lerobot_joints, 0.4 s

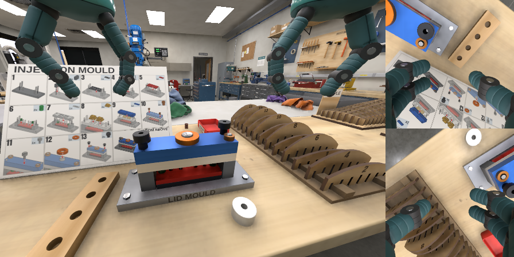R joints 94 57 -63 103 -79 98 169, 437 -140 1070, 1 1 -100, 18 98 2, 45, tips 0 -31 145, 12 31 146, -12 30 147. L joints 94 68 -65 115 -75 95 -154, 393 187 1069, 0 0 -100, -73 68 0, 45, tips 0 31 145, 12 -31 147, -12 -30 147. Torso joints 486. Base. Head 7 22. Camera 201 11 1081, 92 11 -37, 12 -99 0
{"right_j1.pos": 94.3, "right_j2.pos": 57.0, "right_j3.pos": -63.3, "right_j4.pos": 103.2, "right_j5.pos": -79.4, "right_j6.pos": 98.1, "right_j7.pos": 168.5, "right_grip.pos": 36, "right_thumb_x.pos": 0.0, "right_thumb_y.pos": -31.2, "right_thumb_z.pos": 145.4, "right_index_x.pos": 11.5, "right_index_y.pos": 31.1, "right_index_z.pos": 146.4, "right_middle_x.pos": -11.5, "right_middle_y.pos": 30.3, "right_middle_z.pos": 146.9, "left_j1.pos": 94.4, "left_j2.pos": 68.3, "left_j3.pos": -65.3, "left_j4.pos": 114.8, "left_j5.pos": -75.1, "left_j6.pos": 95.4, "left_j7.pos": -154.3, "left_grip.pos": 35, "left_thumb_x.pos": 0.0, "left_thumb_y.pos": 31.3, "left_thumb_z.pos": 145.1, "left_index_x.pos": 11.5, "left_index_y.pos": -30.8, "left_index_z.pos": 147.0, "left_middle_x.pos": -11.5, "left_middle_y.pos": -30.3, "left_middle_z.pos": 146.7, "t1.pos": 485.6, "forward.pos": 0.0, "left.pos": 0.0, "turn_left.pos": 0.0, "pan.pos": 7.0, "tilt.pos": 21.5}

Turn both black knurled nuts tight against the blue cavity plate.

{"right_j1.pos": 89.3, "right_j2.pos": 71.1, "right_j3.pos": -60.3, "right_j4.pos": 112.2, "right_j5.pos": -76.7, "right_j6.pos": 97.8, "right_j7.pos": 163.2, "right_grip.pos": 36, "right_thumb_x.pos": 0.0, "right_thumb_y.pos": -31.2, "right_thumb_z.pos": 144.9, "right_index_x.pos": 11.5, "right_index_y.pos": 31.2, "right_index_z.pos": 146.4, "right_middle_x.pos": -11.5, "right_middle_y.pos": 30.5, "right_middle_z.pos": 146.9, "left_j1.pos": 92.6, "left_j2.pos": 74.4, "left_j3.pos": -65.2, "left_j4.pos": 115.3, "left_j5.pos": -74.7, "left_j6.pos": 95.4, "left_j7.pos": -146.7, "left_grip.pos": 36, "left_thumb_x.pos": 0.0, "left_thumb_y.pos": 31.4, "left_thumb_z.pos": 145.0, "left_index_x.pos": 11.5, "left_index_y.pos": -30.9, "left_index_z.pos": 146.9, "left_middle_x.pos": -11.5, "left_middle_y.pos": -30.2, "left_middle_z.pos": 146.8, "t1.pos": 485.5, "forward.pos": 0.0, "left.pos": 0.1, "turn_left.pos": 0.0, "pan.pos": 7.0, "tilt.pos": 21.6}
